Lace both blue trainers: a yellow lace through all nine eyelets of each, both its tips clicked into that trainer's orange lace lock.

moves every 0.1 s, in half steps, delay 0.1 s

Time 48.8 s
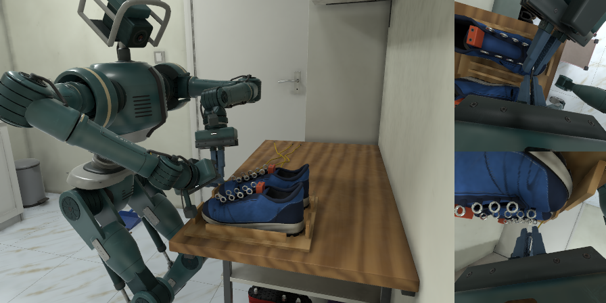C516 R494576468552539576420553527011e406511407 L493576473504593463404514525004e520526562

R495502488485508517500 L502506494496504498500
R493504484482510525500 L501508492494504500500
R493504480478510528500 L501510492494504500500
R492504478478510528500 L502510494494504500500
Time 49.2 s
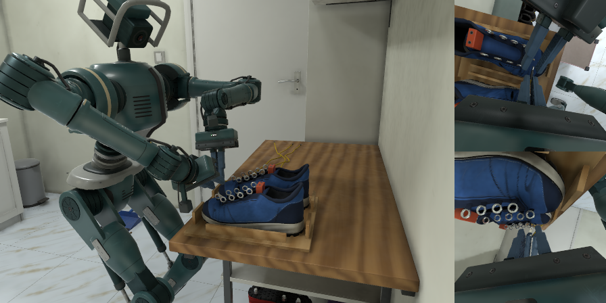C516 R493576465550552569415546527022e408502409 L493577471503592461405515527004e520527562

R490504479478512528500 L502510494494504500500
R488504479476512530500 L501508492492504501500
R488502479476512530500 L501508492492504501500
R490502477478510528500e544432561 L501508492494504500500
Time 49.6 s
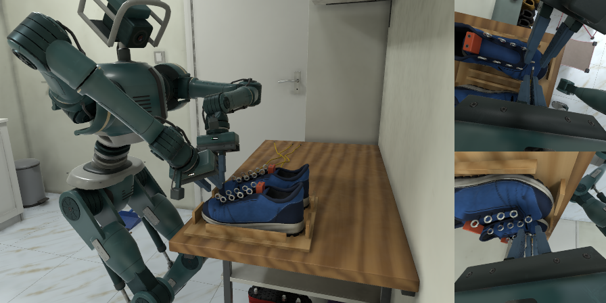C516 R491577461542572555410532528022e416485418 L494579470502590457406516529004e521529563

R490502479480510525500e531456546 L502510494494502500500
R493502484483508519500e514478523 L502508494496502500500
R497508492489504513500e508496505 L502510496
R502518500494502506500e514510497 L502516496498500500500
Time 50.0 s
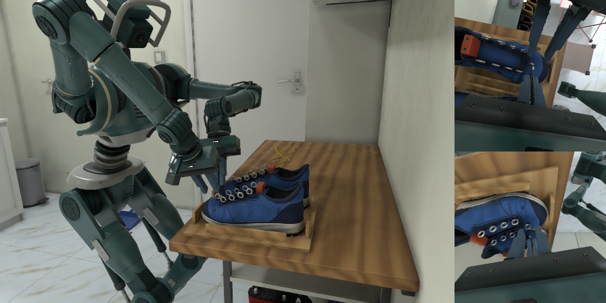C516 R489578456532586541407520531022e422474427 L494581469500588453406517530004e521531564

R504520502e514512495 L502516498
Re506508498 L502508500
R500502502 Le500496498
hold
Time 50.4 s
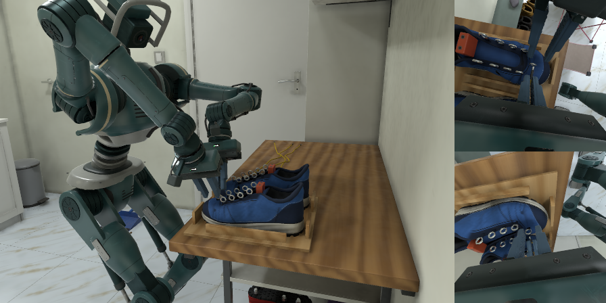C516 R489581456530587539407518531022e424476427 L494583468500588452406517530004e521533564

hold
hold
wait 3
R506500498500502500488 L502508498500502500500
R510500495500502502500e504506498 L502516496500502498500
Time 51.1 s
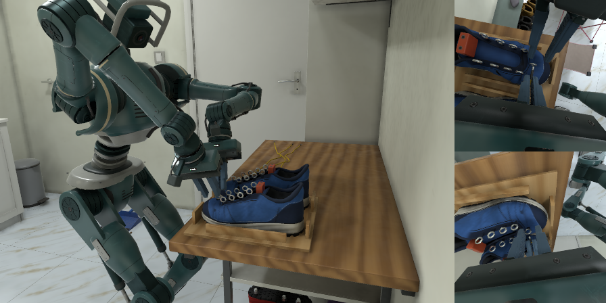C516 R489581457530587539407518531022e424476427 L494583468500588452406517530004e521532564

R510508497e506512494 L502516494500502498500
R506516500e507518489 L500508494
R504520502e509518489 L497502490
R504518504e507516491 L495500486
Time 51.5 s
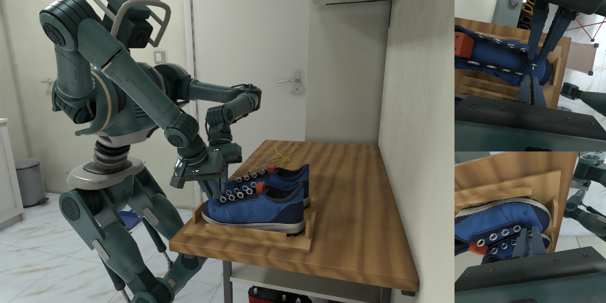C516 R491582456529588538407517532009e425478426 L495586467500588452407518532004e520534563

R504512502e506512494 L495500484
R502506500e500508494 L495500484
L497500486
L497500492
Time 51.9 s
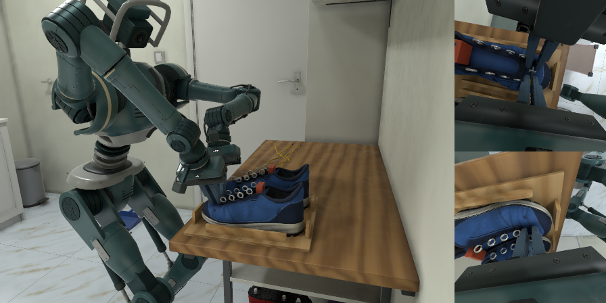C516 R492585457529588539407517532009e426481424 L494586464501588452407518532004e519534560

hold
hold
R502500500500500500491
hold
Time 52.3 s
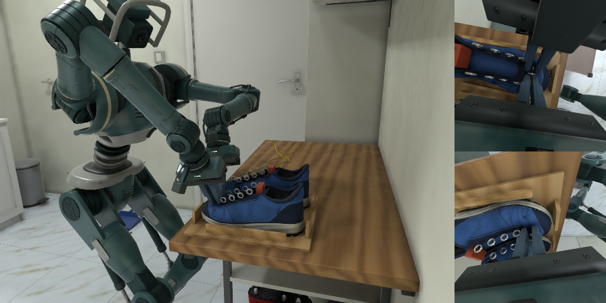C516 R491585457529588539407517532009e426481424 L493586463501588452407518531004e519534559

R502500500
hold
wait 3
L498500500500500500510
R500500498 L496500500500500500506
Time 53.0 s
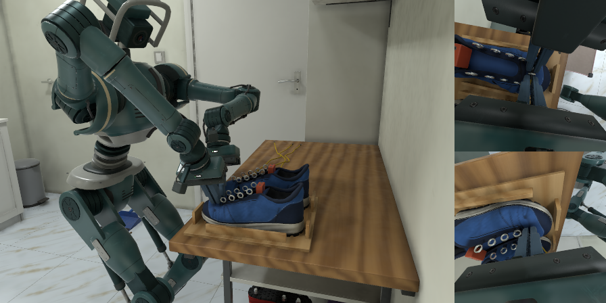C516 R492585457529588539407517532004e427481424 L493586463501588452407518531004e519534559

R497500492e489508489
R495502484e483512483 L500500502
R495502480e481512485
R495500480e481510487 L502502502
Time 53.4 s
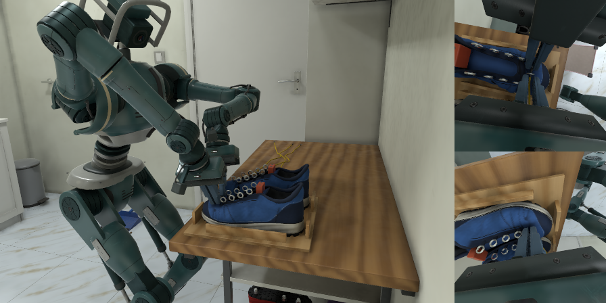C516 R491585455529588539407517532004e425483422 L493586463501588452407518531010e519534559

R493500480 L502500502
R493500480 L500496504
R493498480 L498492504
R495496482 L498488502
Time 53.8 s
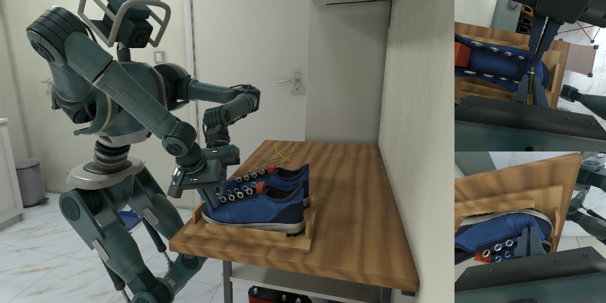C516 R490585451529587539407517532004e421484420 L493586464501588452407518531010e519534560

R493494484 L498484502
R493490486 L498480504500500500508
R494482494 L498476504
R492480501500500498500 L496478502
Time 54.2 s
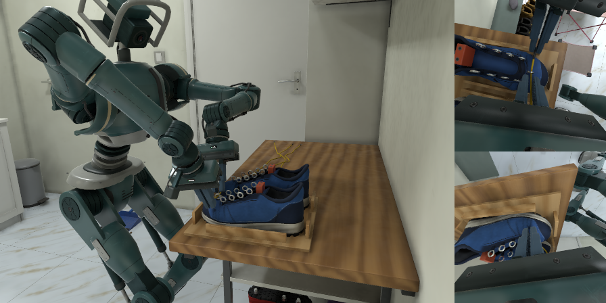C516 R488584447529587539407517532004e418484419 L493583464501588452407518531011e519532560

R496484502503498488500 L494484496506496500500
R498490502504496476500 L491492489512494499500
R500494502508494467500 L489496483516490497500
R500494504508494465500 L489496483516490497500
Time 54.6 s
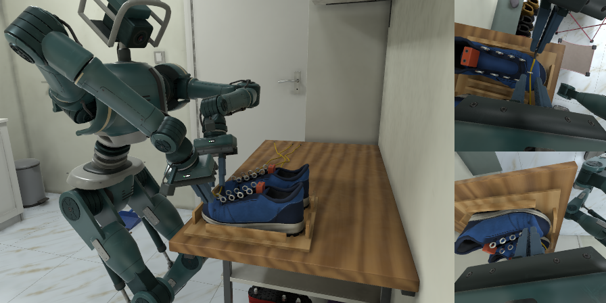C516 R487580448539583541409527531004e407488415 L491579463503590457406517529018e517528555

R500494504508494465500 L489496483516490497500
R500494504508494467500 L489496485516490497500
R500496502506494472500 L491496487514490497500
R500496500504496478500 L493498490510494497500
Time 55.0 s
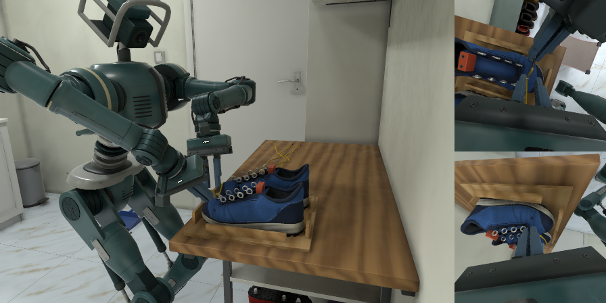C516 R488579448555569547417547529004e394502409 L489578460508594468404516524018e512525546

L496500494
L500500498502498500500
hold
L500500500500500500500
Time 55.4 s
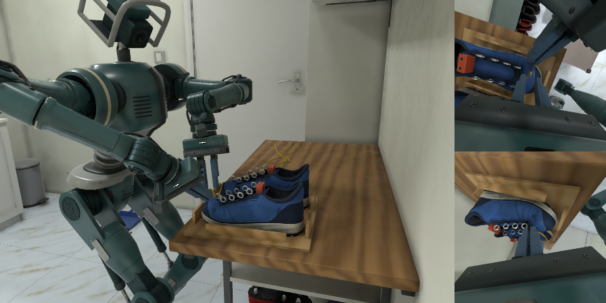C516 R488579448559564549420553528004e391505409 L488578459509595472404516522018e511524544

hold
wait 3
L499502492498500500500
L499504482496502500500
L499504480
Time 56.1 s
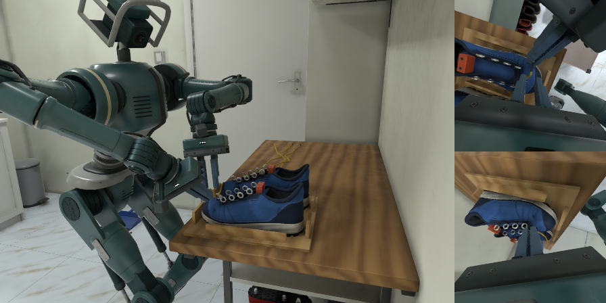C516 R488579448559564549420553528004e391505409 L488578458509595471404516522018e511525543

L501502486498502500500
hold
L500500498
hold
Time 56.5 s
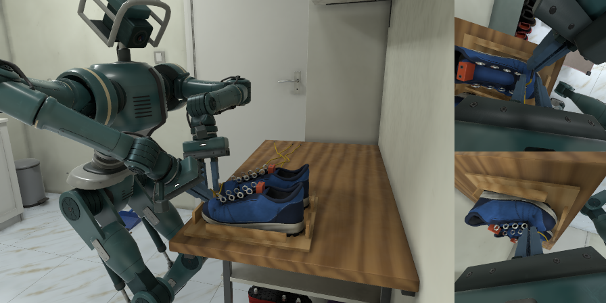C516 R488579448559564549420553528004e391505409 L488579455509595469404516523018e510525542

hold
L500500500500500500482
hold
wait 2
L500500500
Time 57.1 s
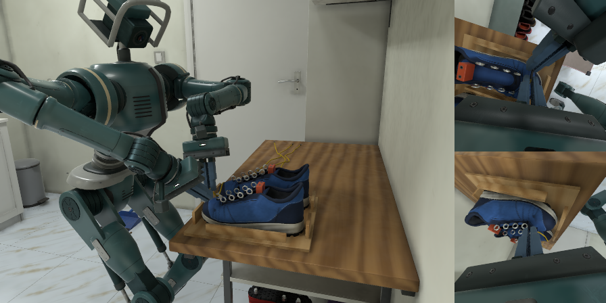C516 R488578448559564549420553528004e391505409 L488579455509595469404516523005e510525542

hold
R500500500500498500500
hold
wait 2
R498500500500500500510
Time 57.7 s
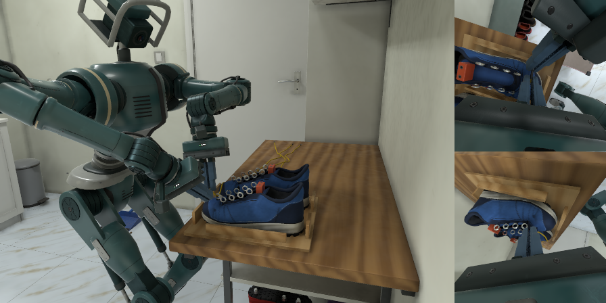C516 R488578448559564549420553528004e391505409 L488579455509595469404516523004e510525542

R498500500500500500506
hold
hold
R504500500502500504521 L504500504500502498500
R512500499505500514500 L515500509500504496500
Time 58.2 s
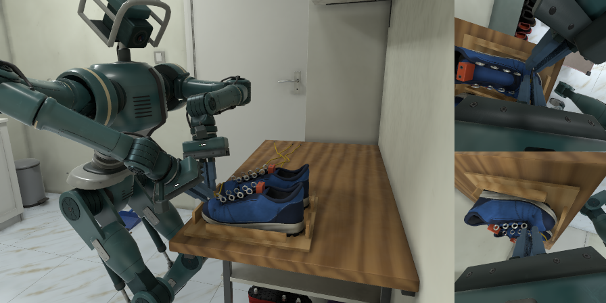C516 R487579448559564549420553528009e391505409 L488579455509595469404516523004e510525542

R518502499506500524500 L525498516501506492500
R522502498508500530500 L536496522501508488500
R522500498508500530500 L534496522501508488500
R520500499508500524500 L527498518501506490500
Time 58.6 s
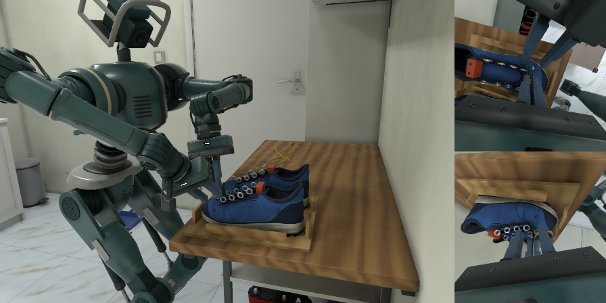C516 R491579448549570552413539530030e401500410 L493578458513594469406522527004e512524545

R516506501505500516500 L519504511500504494500
R510516503503500508500 L512512505500502496500
R506516506 L506516502
hold
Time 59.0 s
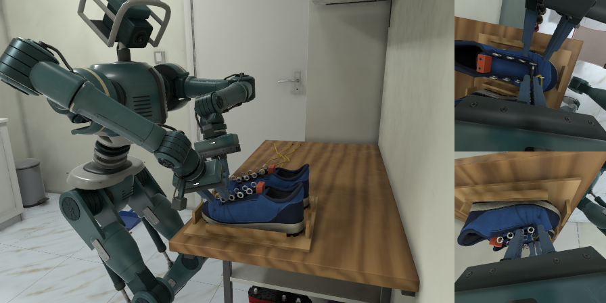C516 R494580448540573555409527531030e410498411 L497579461516593469408526530004e514523548

hold
R500500500
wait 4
R500500500500500502500
hold
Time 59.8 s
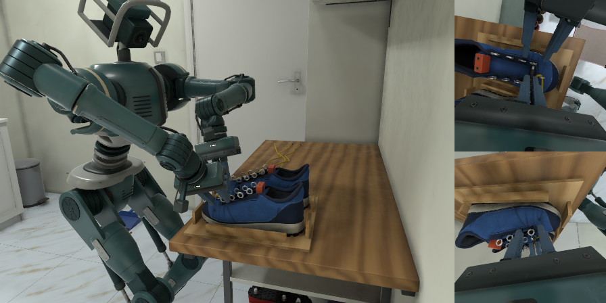C516 R495581449540573555409527531030e411498411 L498580461517593469409527530004e514524548

L502500500
hold
R502500500500500500479 L502506500
R504500502 L504516500
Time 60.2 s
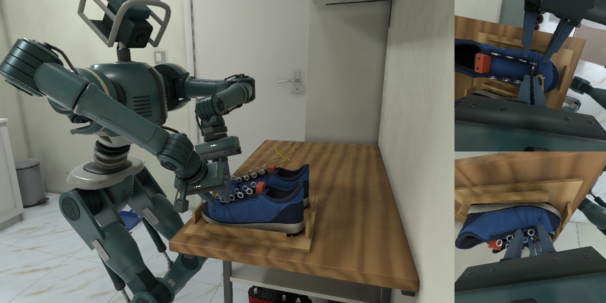C516 R495581449540573555409526531027e411498411 L498580461517593469409527531004e514524548

R506502502 L504518498
R504506502 L502512494
R504510502 L499508490
R504512502 L497506488
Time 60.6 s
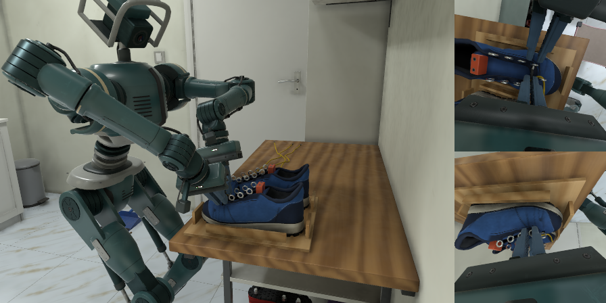C516 R496582449539573555408526531009e413499411 L498583459517594469409527530004e513526547

R504512502 L495504486
R504508500 L495502482
R502506500 L495502484
R500502500 L497502488
